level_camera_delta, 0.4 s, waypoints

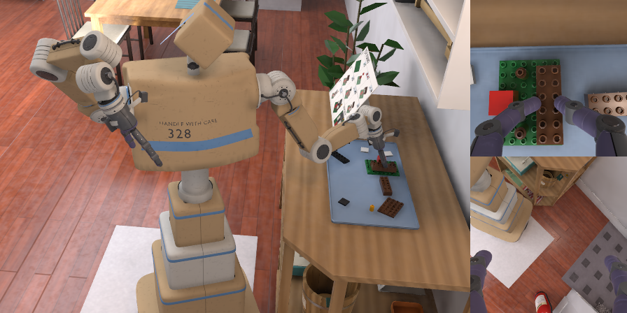R -214 772 1136, 39 92 8, 58 -18 -80, 126, tips 0 -74 146, 0 74 147. L 621 1221 1756, 40 92 -1, -7 1 -100, 15, tips 0 15 145, 0 -16 146. Base. Camera 2058, 1 57 82, 100 -2 0

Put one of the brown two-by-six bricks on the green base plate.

R500500500 L500503499498500497485t500494498i500511496 B500500500
